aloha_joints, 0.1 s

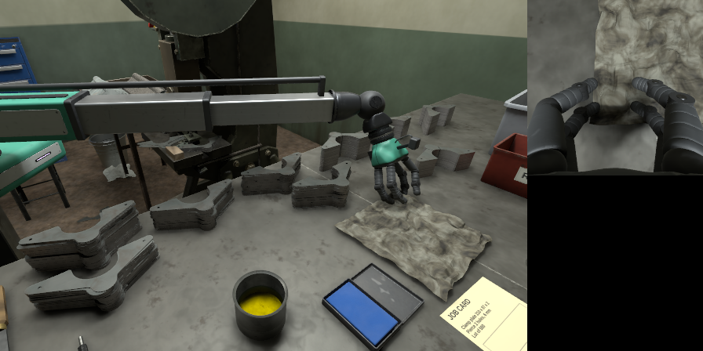R joints -12 279 279 -31 -72 153, 1165 123 785, 41 -41 -81, -71 -71 0, 43, tips 18 -29 147, 18 29 146, -18 29 146, -18 -30 146. Torso joints 655. Camera 899 -538 1220, -12 85 -52, 99 14 -1
[-0.218, 0.279, 0.279, -0.540, -1.251, 2.663, 0.34, 0.018, -0.029, 0.147, 0.018, 0.029, 0.146, -0.018, 0.029, 0.146, -0.018, -0.030, 0.146, 0.655]

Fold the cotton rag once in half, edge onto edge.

[-0.218, 0.279, 0.279, -0.540, -1.252, 2.664, 0.27, 0.018, -0.024, 0.147, 0.018, 0.025, 0.146, -0.018, 0.025, 0.146, -0.018, -0.025, 0.146, 0.655]
